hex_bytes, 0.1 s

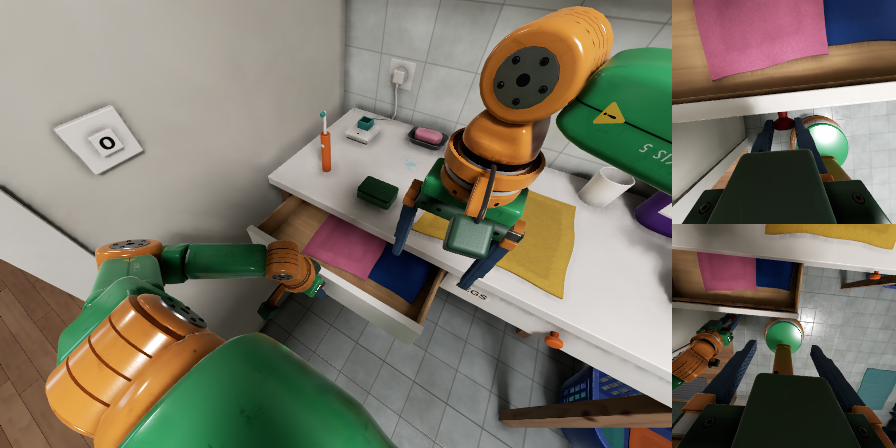R 124 288 168, 0 100 0, 84 0 -55, 80. L -50 569 253, 15 97 21, 83 -1 -56, 30. Camera 1342, 0 78 63, 100 0 0

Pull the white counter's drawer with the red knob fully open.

7FE8088008008008000006EA8007D4800714800BB1
